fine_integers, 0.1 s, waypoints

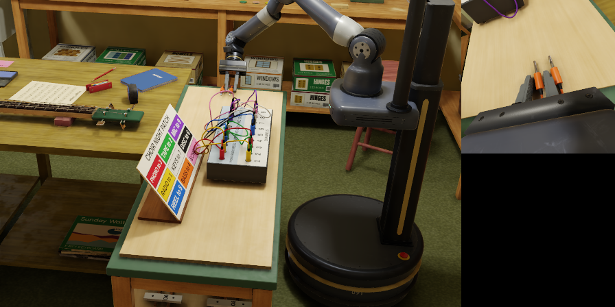R 567 -71 27, 0 76 -65, 100 0 0, 24. Base. Camera 362 2149 998, 8 -87 -49, -99 -10 2
56714,-7137,2741,-17076,-17127,-7906,2416,0,0,0

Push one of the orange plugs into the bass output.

56646,-7152,2557,-17179,-17073,-8048,2416,-13,-64,1
